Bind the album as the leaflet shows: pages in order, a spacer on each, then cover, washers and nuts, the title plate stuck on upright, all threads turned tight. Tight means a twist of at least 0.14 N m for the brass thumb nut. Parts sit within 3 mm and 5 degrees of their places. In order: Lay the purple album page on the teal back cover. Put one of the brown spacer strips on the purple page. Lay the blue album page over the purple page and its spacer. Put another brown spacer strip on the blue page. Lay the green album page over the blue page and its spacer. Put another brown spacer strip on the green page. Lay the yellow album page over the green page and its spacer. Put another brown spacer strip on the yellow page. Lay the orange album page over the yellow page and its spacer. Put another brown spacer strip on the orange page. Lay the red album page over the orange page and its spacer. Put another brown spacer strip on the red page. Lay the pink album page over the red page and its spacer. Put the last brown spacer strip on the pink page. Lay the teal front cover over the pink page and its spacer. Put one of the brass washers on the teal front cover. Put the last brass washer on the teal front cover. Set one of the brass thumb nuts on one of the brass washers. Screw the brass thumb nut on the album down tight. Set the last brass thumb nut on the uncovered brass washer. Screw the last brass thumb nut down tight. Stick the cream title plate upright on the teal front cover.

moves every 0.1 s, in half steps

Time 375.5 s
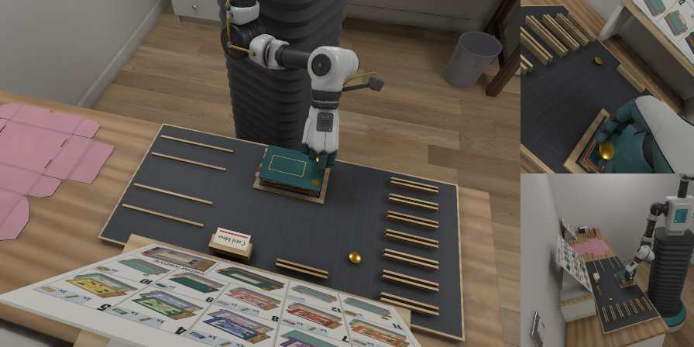C558 R536667360500600499488499401017t506527624i523556624m507562625r490542556l478542551e488641444

R494498504t503493500i501512501m500510501r500499502l500499501
R497494503t507494500i501515501m499511501r500499504l500500503
Rt506498501i500514501m499511501l500499504
Rt505501500i499511500r500499506l501497504
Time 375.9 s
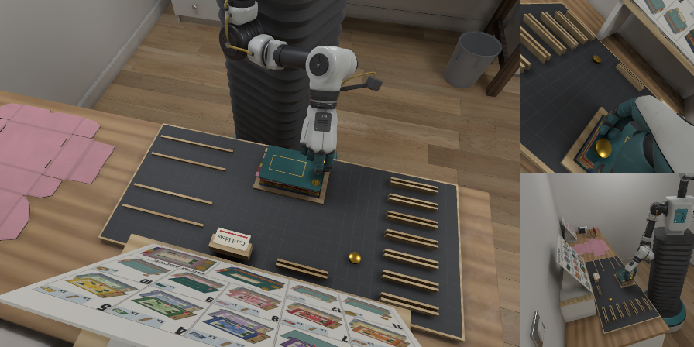C558 R535667361500600500488500401034t511521624i524569625m506571625r490541559l478541553e488641444

Rt502502500i499501500m500499500l501498504
Rt501502500i500497500m500496500r500499505l501499504
R501496503i500495500r500500502l500500502
R501494503r500500502l500500502
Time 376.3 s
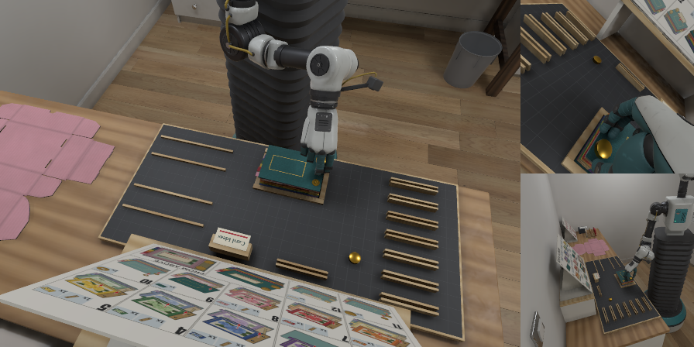C558 R535667360500600500488500401034t514523624i524572625m506572625r490540565l479539559e488641444

R501486503t501500500l500500501
R502476501
R500466500
R500466500
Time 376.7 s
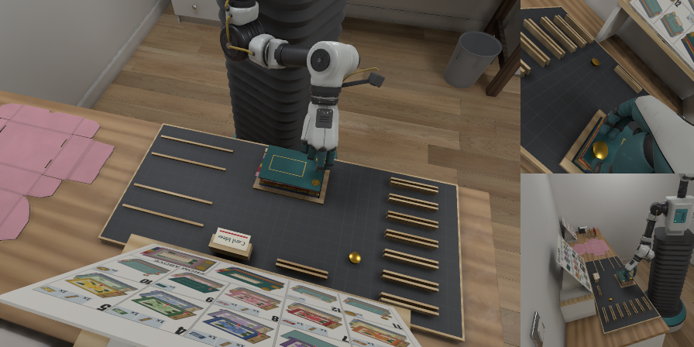C558 R535663360500600500488500401032t515523624i523570625m506571625r490540566l479539560e488640442

R501474503
hold
hold
hold
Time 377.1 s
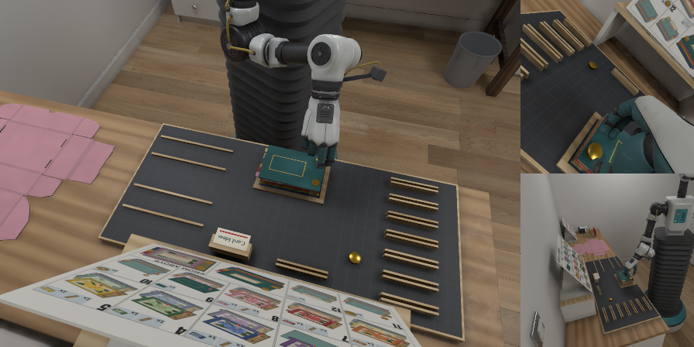C558 R535660361500600500488500401032t515523624i523570625m506571625r490540566l479539560e489640442

R508494478500494500500t500498500i500502500m500502500
R516492451500484500500
R524496419499474502500
R528506402499468502500
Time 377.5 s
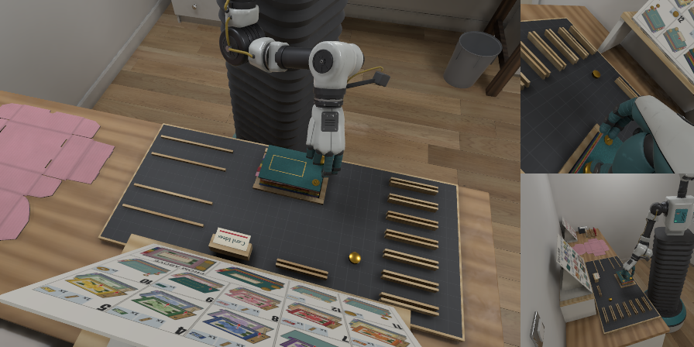C558 R537659355500600500494500400035t515522624i523572625m506572625r490540566l479539560e488638434

R531514390500466500500
R529520387500464500500
R528524385500462500500
R527524388498462499500
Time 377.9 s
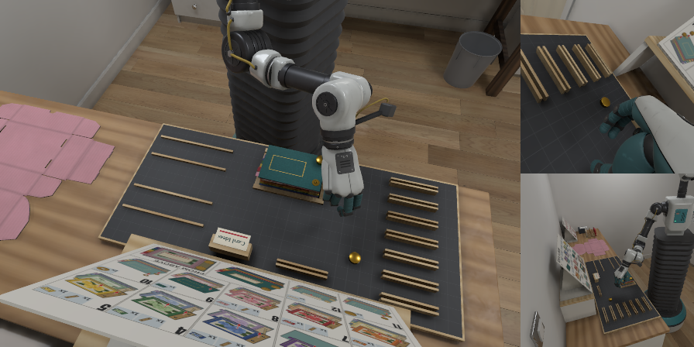C558 R543664330499600501521502402036t515521624i523572625m506573625r490540566l479539560e493631418

R523522393499466497500
R523522400499468497500
R518516413497470497500
R516512429496474499500
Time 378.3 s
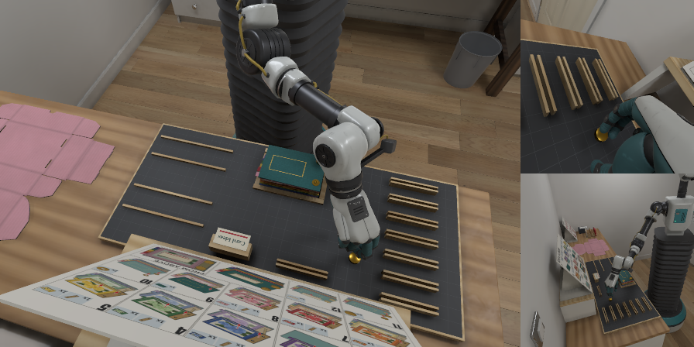C558 R547668312499600502539502408036t515521624i523572625m506573625r490540566l479539560e503620404

R509506454496484499500
hold
hold
R500496504
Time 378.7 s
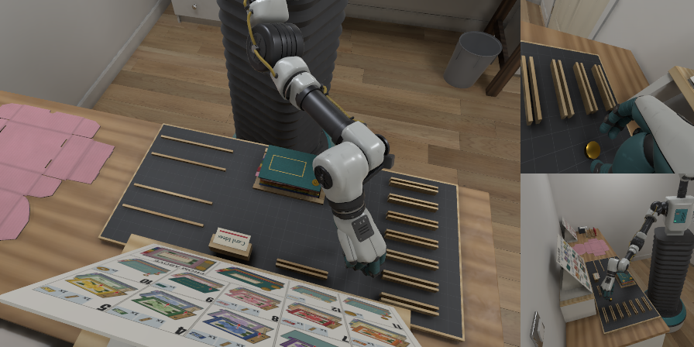C558 R548670304500600501548501412036t515521624i523572625m506573625r490540566l479539560e508615400

hold
hold
R500506504
R502516505
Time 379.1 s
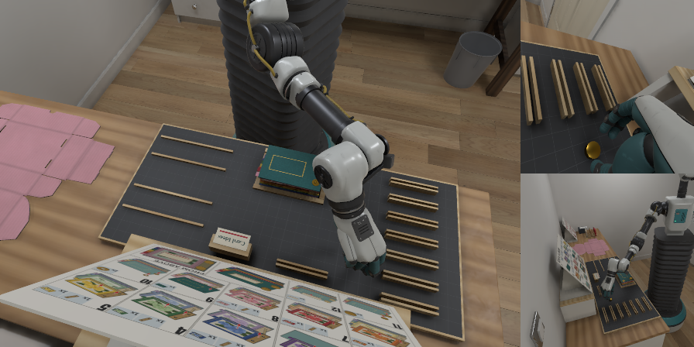C558 R548671304500600500548500412036t515521624i523572625m506573625r490540566l479539560e508615400

R502526505
R502526505500498500500
R499522504
R499514504
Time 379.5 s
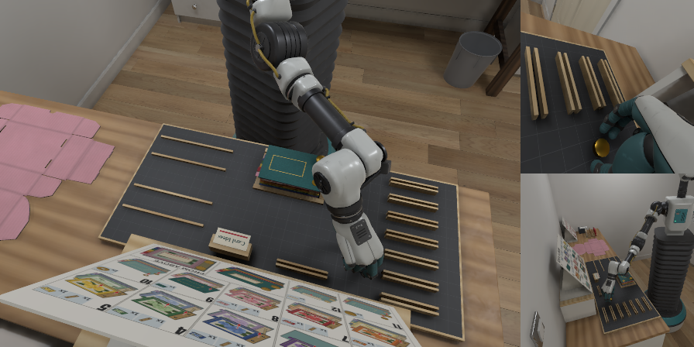C558 R549676304500600501549500413036t515521624i523572625m506573625r490540566l479539560e510614400

R499504504
hold
hold
hold
Rt500504500i500496500m500495500
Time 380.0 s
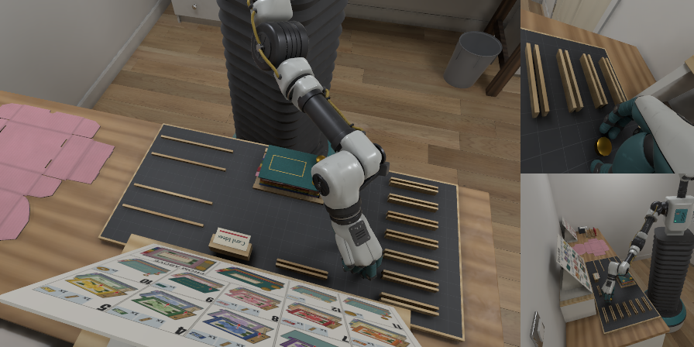C558 R549677304500600500549500413036t515521624i523572625m506573625r490540566l479539560e510614400

hold
Rt500504500m500495500
Rt500503500i500496500m500495500
Rt500503500m500495500
Rt500503501i500496501m500495500
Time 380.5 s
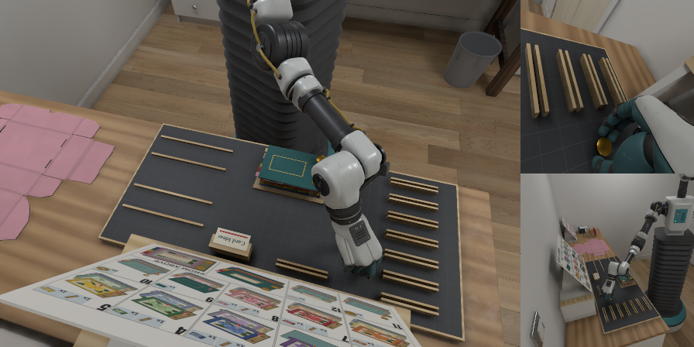C558 R549677304500600500549500413024t515527624i523566625m506567625r490540566l479539560e510614400

Rt500503501i500496501m500495500
Rt500504500i500495500m500494500
Rt500501499i500493499m500499499
hold
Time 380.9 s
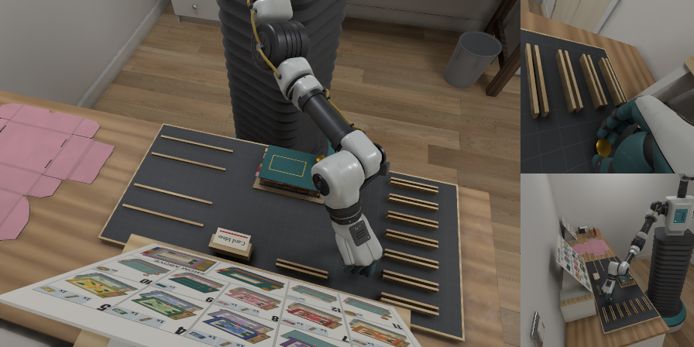C558 R549677304500600500549500413020t515528625i524562626m506564626r490540566l479539560e510614400

Rt500508498i500497499m500496498r500500499l500500499
Rt501515497i499495498m500493498r500500497l501500498
Rt502518496i499493498m500492498l501500497
Rr500500497
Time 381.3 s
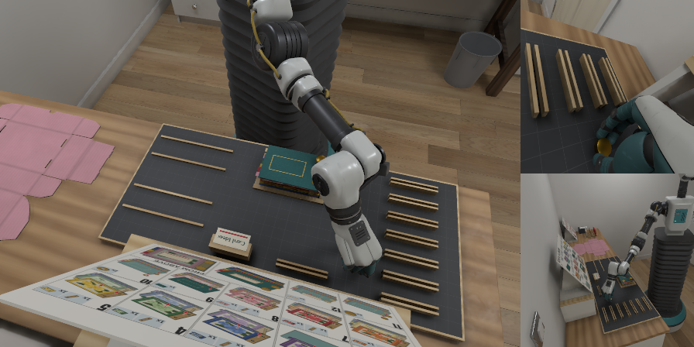C558 R548677304500600500549500413017t515530624i524561626m506563626r490540564l479539558e510614400

Ri498492498m500491497r500500497l501500497
Ri498492497r500500497
Rr500500497l501501498
Rm499491496r500500497l500500498
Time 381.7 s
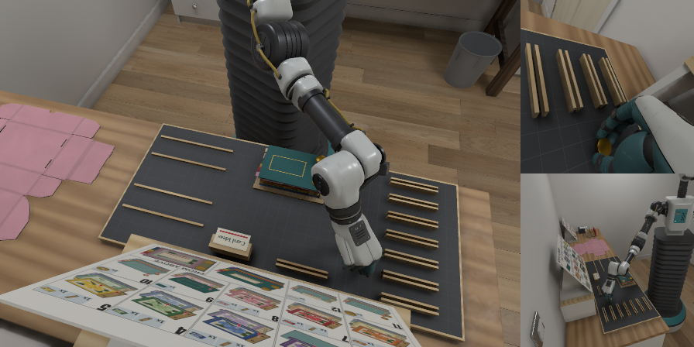C558 R548677304500600500549500413017t516530625i524561625m506563626r490540560l480539555e510614400

hold
Ri499493498r500501497l500500498
hold
hold
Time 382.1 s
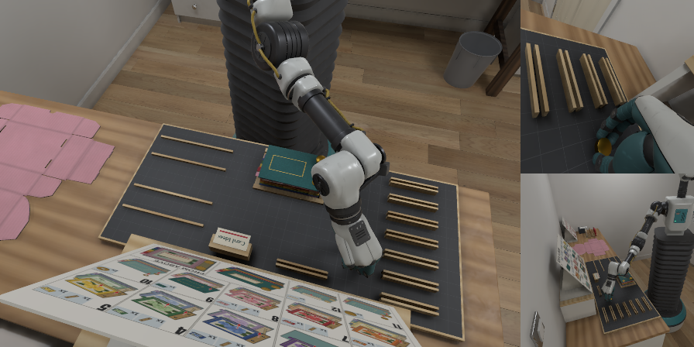C558 R548677304500600500549500413017t516530625i524561625m505563625r491541558l479539553e510614399

R500490504r499501499l500501499
R500482504
R497472507500494500500
R495468513499486502500r500502499l500501500
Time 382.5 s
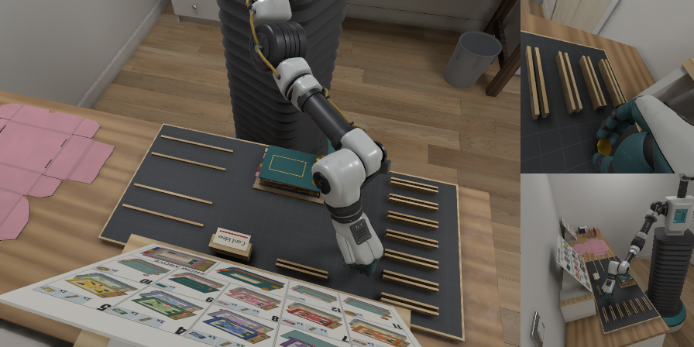C558 R549675305500600501549501413017t516530625i524561626m505563625r490542557l479540551e509615400

R491470524501476503500
R490472533502468501500
R488474538502462501500
R489478541502458501500
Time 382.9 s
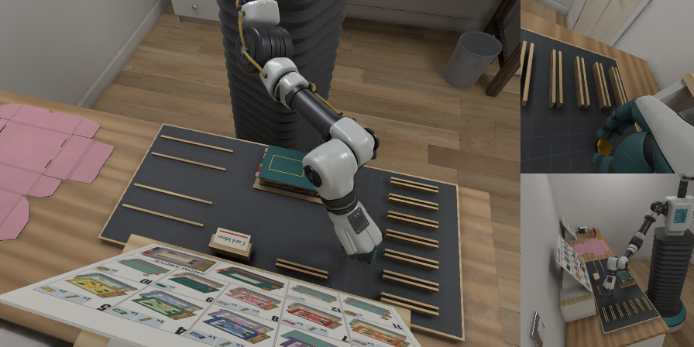C558 R547670310498600501565502424017t516530625i524561626m505563625r490543556l478541551e501617401

R488478543501458503500
R487480540502458501500
R487478540502458501500
R485480539504458501500t500515496l500501500
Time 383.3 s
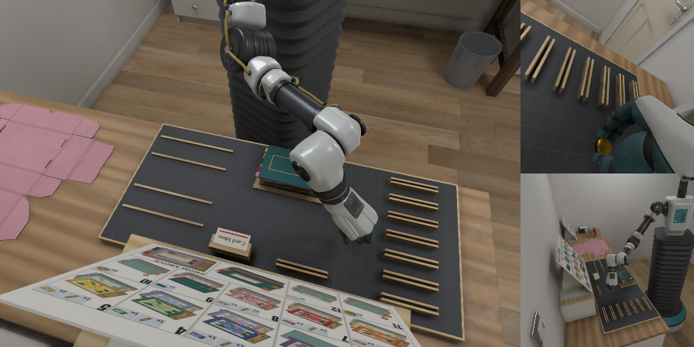C558 R544667317497600501584503445017t516530625i524561626m505563625r490543556l478541551e492618401

R485480539504458501500
R484482537502458501500
R486482537503458499500
R486482537503458499500
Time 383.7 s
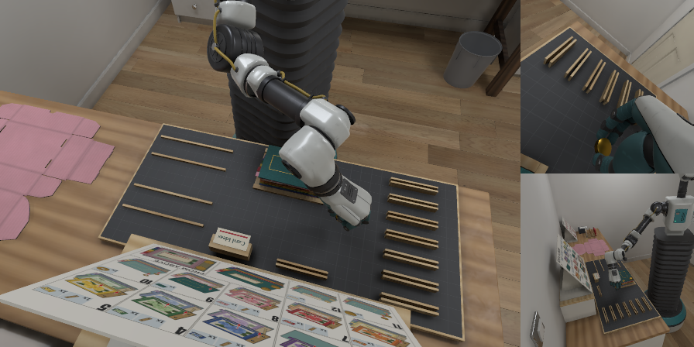C558 R542665323496600501594505468017t515530625i524561625m505563625r490543556l478542551e486617401

R486482537503458499500
R486484537501458498500
R486486537501458498500
R486484537501458498500
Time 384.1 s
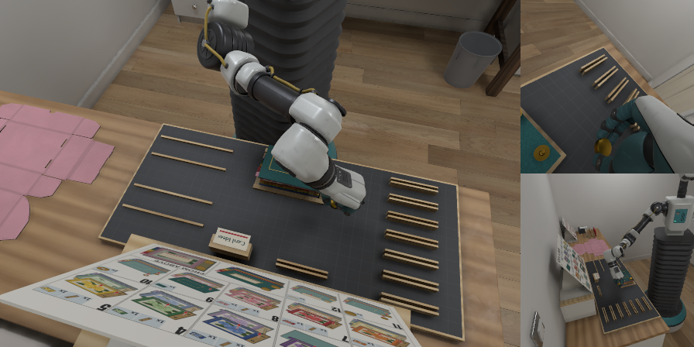C558 R539662330496600501600504495017t515530625i524561625m505563625r490543556l478542551e481615400

R485484535501458498500
R483484534503458499500
R484486537503458499500
R485486535501458498500
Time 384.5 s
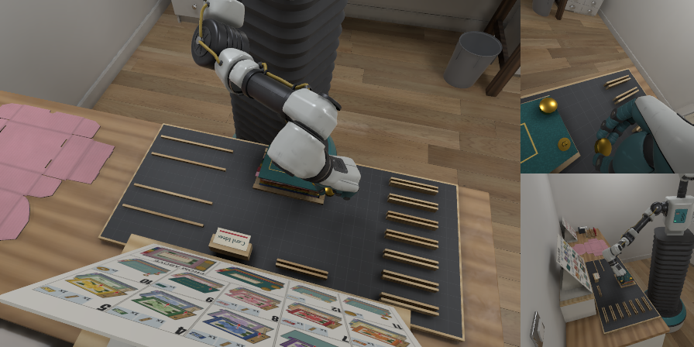C558 R536660337497600500596503527017t515530625i524561625m505563625r490543556l478542551e479613399

R482486536501458498500
R483486534501458498500
R486490533501462498500t501515495m500490496
R487494529501466496500
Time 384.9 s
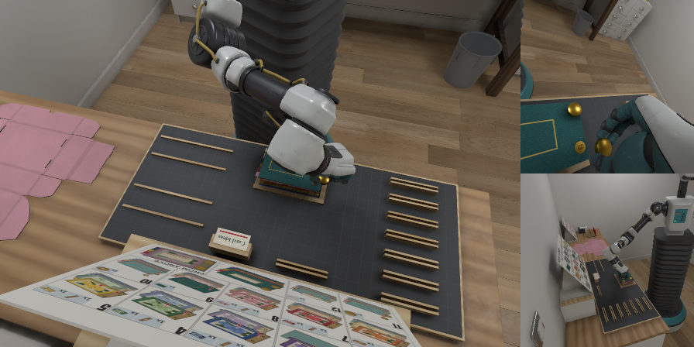C558 R533658344499600499585501552017t515530625i524561625m505563625r490543556l478542551e477612398

R490498522501476498500
R494500515501484498500
R499500508500492500500
hold
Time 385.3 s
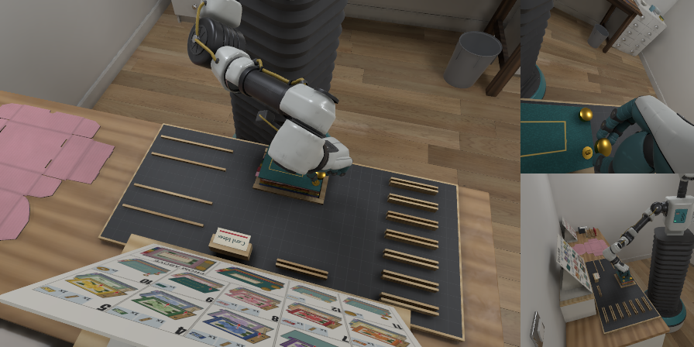C558 R532659347500600500578500563017t515530624i524561625m506562625r490543556l478542551e477612398

hold
hold
R499504504498500499500
R496510505494500498500
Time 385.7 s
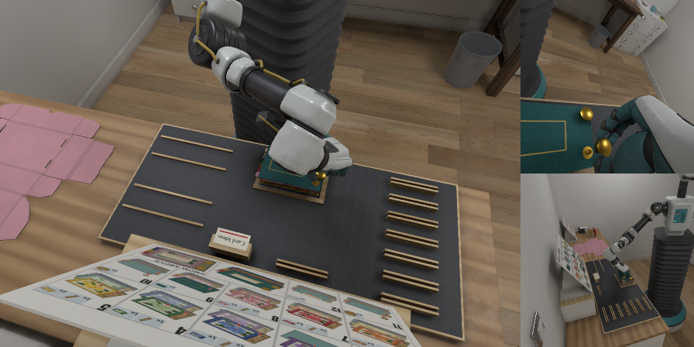C558 R532659347500600499578500563017t515530624i524561625m506562625r490543556l478542551e478613398

R495516507491502496500
R495518507489502494500
R496518505489502494500
R497514503
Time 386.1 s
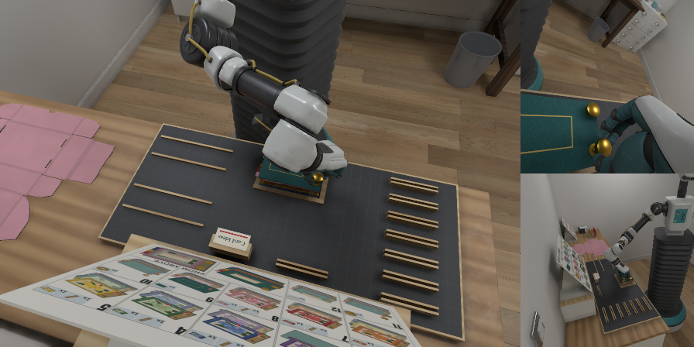C558 R531663347503600493578502562017t515530624i524561625m506562625r490543556l478542551e473614401

R499508502496500499500
R501506503
R501506503
R501506503
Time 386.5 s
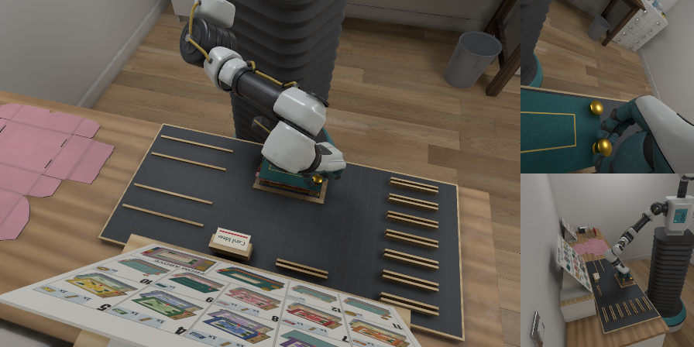C558 R531665347504600492578502562016t515530624i524560625m506562625r490543556l478542551e472614402

hold
hold
R501498503498540499500t501518495m500491496
R501500503498580499500t501519494i498493497m500490495
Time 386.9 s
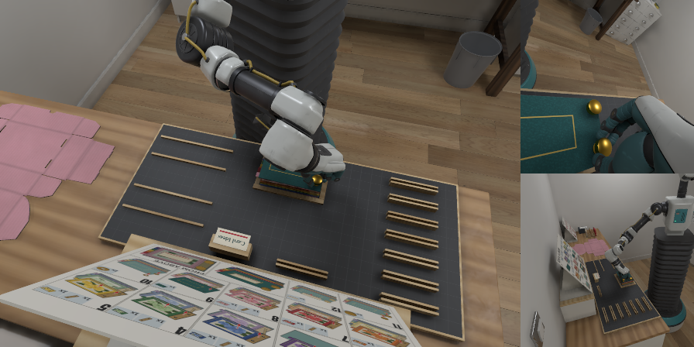C558 R531666347503600491583502556016t516530624i524560625m506561625r490543556l478542551e470614402

R501498503500600500500t501520494i498492497
R501498503500600500500t501519494
R504498501500596500500m500489495
R504498501498592499500i498492498
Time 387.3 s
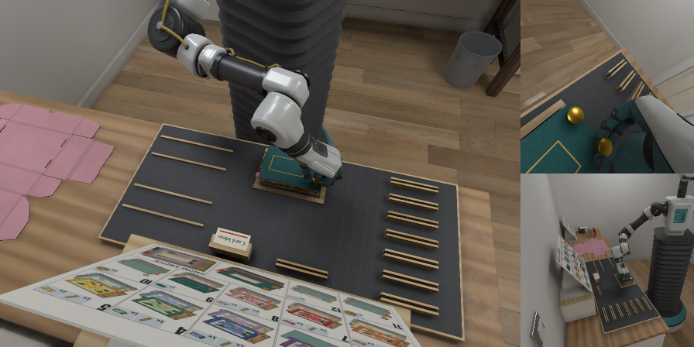C558 R531666347497600492600503494016t515530624i524560625m506562625r490543556l478542551e455612409

R504498501498594499500
R504498501498598499500
R504498500500604500500
R503498499499606502500
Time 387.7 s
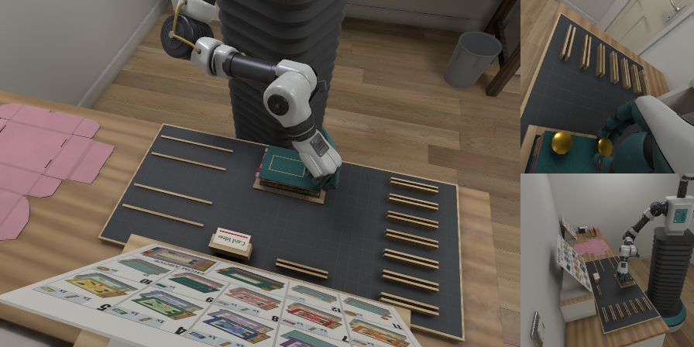C558 R531666347493600496570502429016t515530624i523560625m506562624r490543556l478542551e458622420

R503498499499610502500
R501498498499610502500
R501498498501610503500
R501498498501608503500
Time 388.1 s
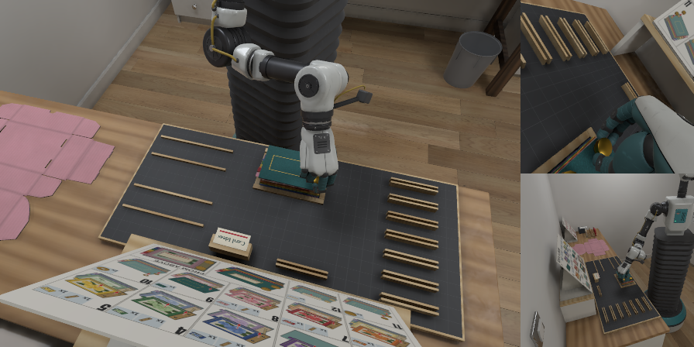C558 R531666347492600501515502401016t515530624i523560625m506561624r490543556l478542551e479635429

R500498500501610503500
R500498500501610503500
R500498500501598503500t501513496i499495498m500493497
R499496502501560503500t500503500i500499500m500498500
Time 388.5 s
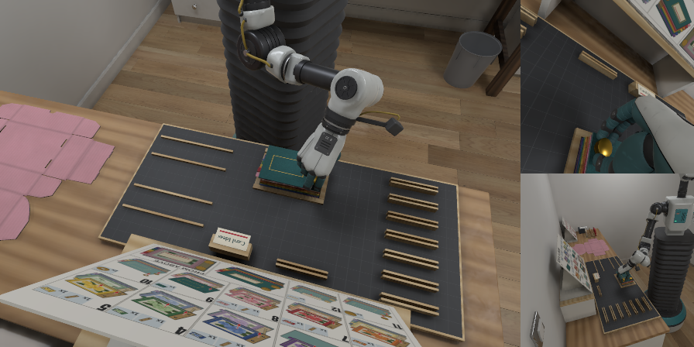C558 R531666346494600506446503416016t515530624i523560625m506561624r490543556l478542551e500636427

R499496502501524503500t500499500i500502500m500501500
Rt501497500i500504500m500503500
Rt501494500i500509500m500507500r500499501l500500501
R501496503500500500500t501494499i500510500m500509500r500498503l501498503
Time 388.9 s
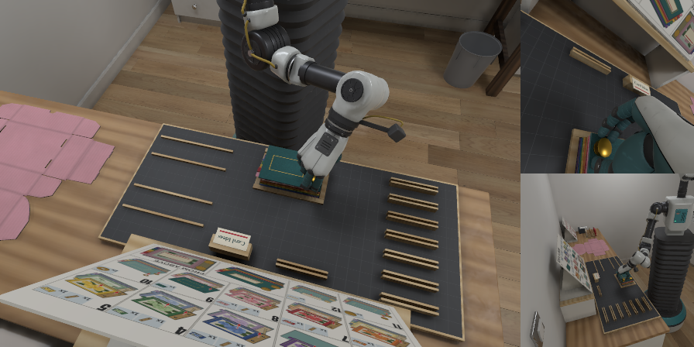C558 R531666346494600508438502422024t515526625i524565625m506565625r490543556l478542551e503635426

R501496503t500497499i500506500m500505500r500497504l501497504
Rr500498506l500499504
R499496504497486497500t500501500i500499500r500499504l500500503
R497496503491444490500l500500503
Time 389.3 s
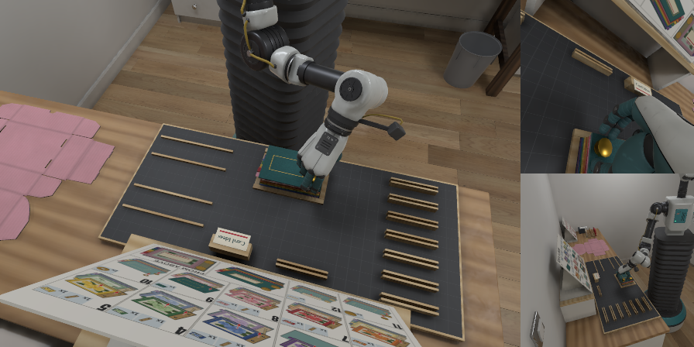C558 R531666346495600506442502418033t515523624i524570625m506570625r490540563l478540556e502635427

R494494504489402485500r500500502
R496492505492378488500r500500502
R500492504496374494500r500500502l501500501
R505496504499374497500r500500502l501500501
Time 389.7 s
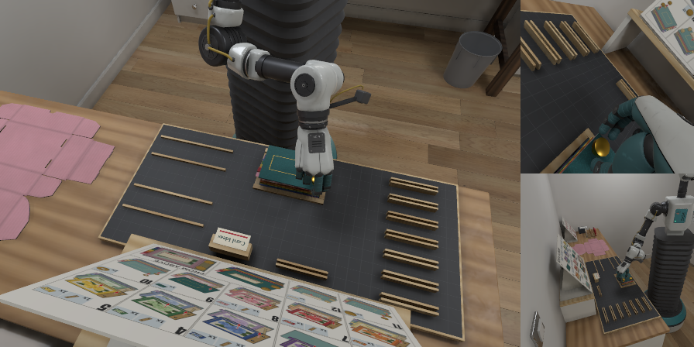C558 R530665346499600500516500401032t515523624i524570625m506570625r490540565l479539558e476635429

R507496505501376498500
R504496506501384498500l500500501
R503496503501394498500
R503496503501402498500
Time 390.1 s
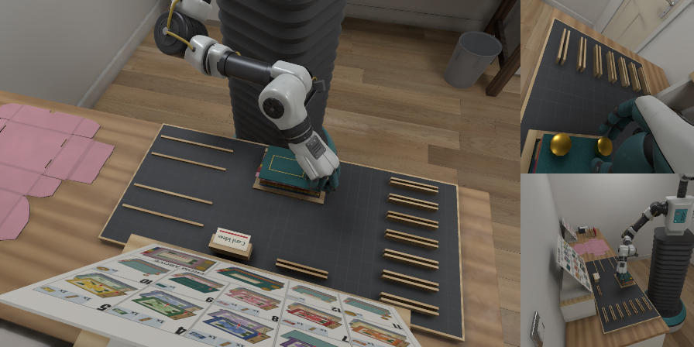C558 R531666347499600500579501439032t515523624i524570625m506570625r490540566l479539559e455620418

R501496503501406498500
R502494501501410498500
R502496501501410498500
R502494501501408498500
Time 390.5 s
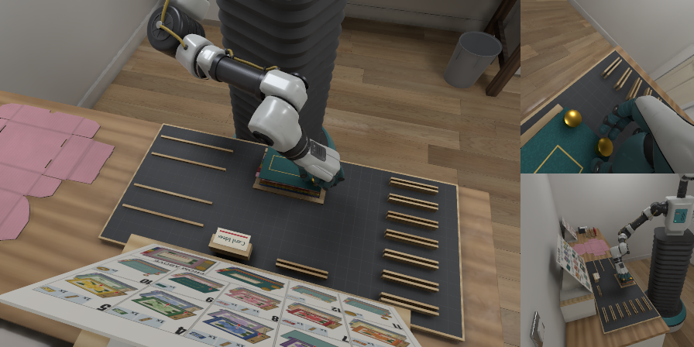C558 R531666347499600499600501495032t515523624i524570625m506570625r490540566l478539560e455612408

R501494503503404499500t500504500i500495500m501496500
R501494503502396501500
R502496505503396499500i500495500m500496500
R504496506503430499500t499503500i500495500m500496500
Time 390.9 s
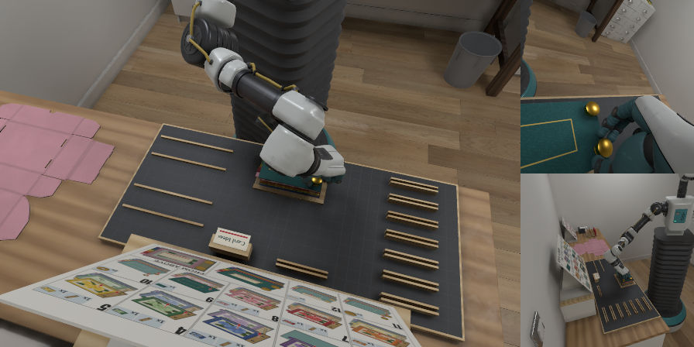C558 R531665347501600500582500557023t516527624i524565625m506566625r490540566l478539560e473614401

R502494505502468501500t499503500i500495500m500496500
Rt499499500i500495500m500496500
Ri500495500m500496501
Ri500495500m500501500
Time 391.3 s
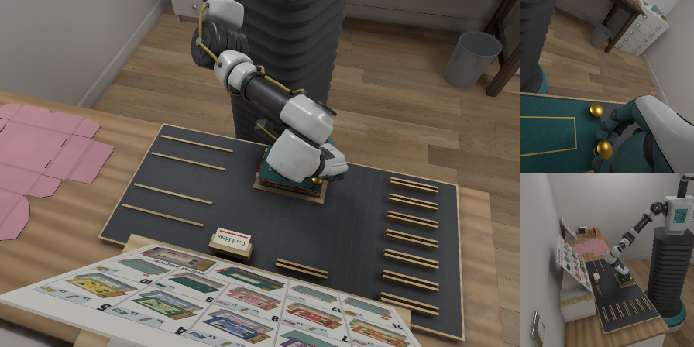C558 R531665348500600500578500563020t515525624i524559626m506562626r490540566l478539560e479614400

Rt500502500i500499500m500499500
R500498500500510500500t501510498i499497498m500496498r500500499l500500499
R500500500498550499500t501515496i499495497m500493497r500500497l501500497
R500498500497588501500t501513497m500495498
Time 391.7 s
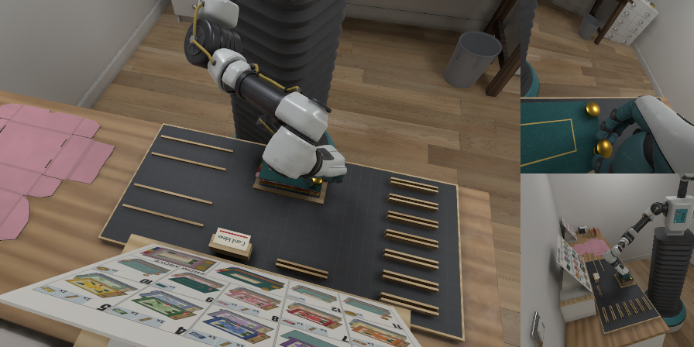C558 R531666347500600500584500554018t516528624i524559625m507562625r490540565l479539558e475614401

R499496502500604500500t501513497i498492498m499494498r500500497l501501497
R500496500501600498500t501514496m499492497r500500497
R502498501499594497500t502516495i498490497m499490496r500500497l500500498
R503498499498592499500r500500497l500500498
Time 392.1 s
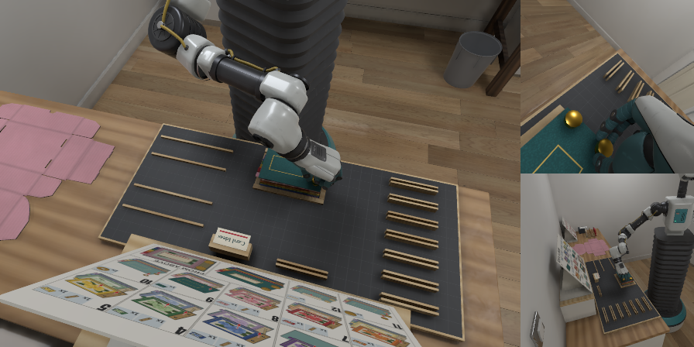C558 R531666347500600500599500483016t516530624i524558625m506562625r490540561l479540555e456612408

R503496499498590499500i498490496r500500497l500500498
R501496498498592499500l500501498
R500496500500596500500
R500496500500600500500t500515496r500501498l500501498
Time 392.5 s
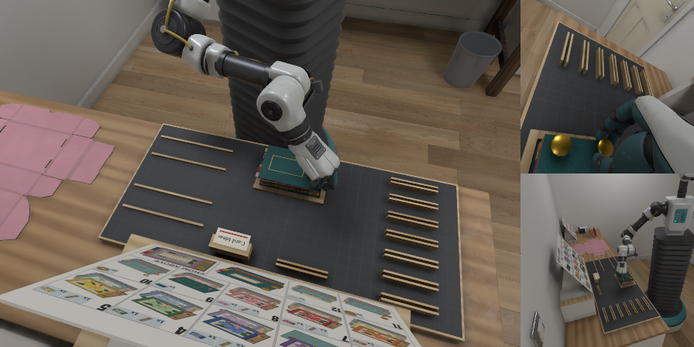C558 R531666347500600501576500435015t516530624i525558625m506562625r490540558l479541553e454618417

R501496498499610502500
R499496497499620502500
R496496499499624502500r499502499
R496496499499626504500
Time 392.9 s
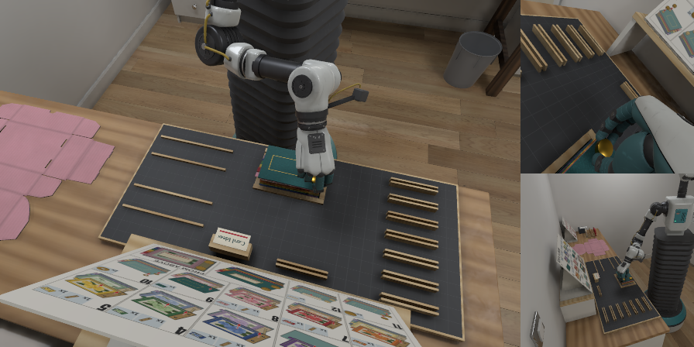C558 R531665346501600501500501400015t516529624i524558625m506562625r490542556l478542551e474634429

R496496500499626504500t500513496i498493497m500492496
R495496502499618504500t499508498i498496499m500495498
R497496503499580502500t500503500i500499500m500499500
R497496503499530502500t500499500i500501500m500501500r500499500
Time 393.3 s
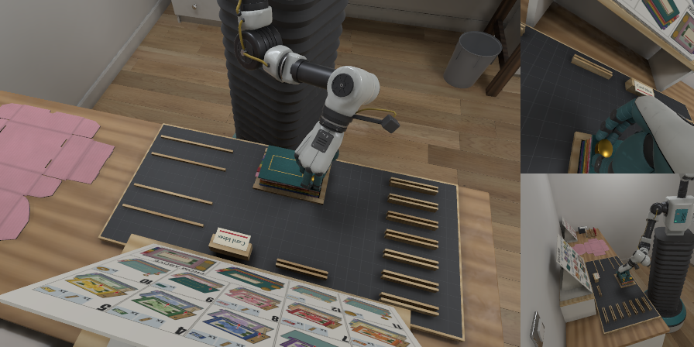C558 R531666346501600500438500421018t516528625i525559625m506562626r490542556l478542551e498636429

R497496503499462502500t500498500i500502500m500503500
R497496503499408502500t500496500i500505500m500505500
R499496504500378500500t499494500i500511500m500507500r500500503l501498502
R501496503500370500500i499511500r500499504l501498506
